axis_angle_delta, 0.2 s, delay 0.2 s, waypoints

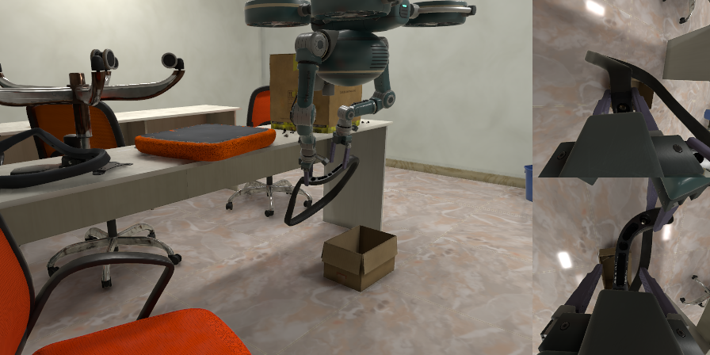R 125 -106 660, 18 -3 -98, 98 -10 18, 70. L 216 -15 581, 35 -40 -85, 26 -83 50, 36. Camera -1031 1351 1075, 72 -64 -25, -67 -74 -1

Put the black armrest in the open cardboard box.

right position: 1.0 -0.1 -4.7; rotation: 0.37 -0.87 -0.34 1.2
left position: 0.1 -0.1 0.2; rotation: -0.97 -0.23 0.00 1.1; gripper: 2.7
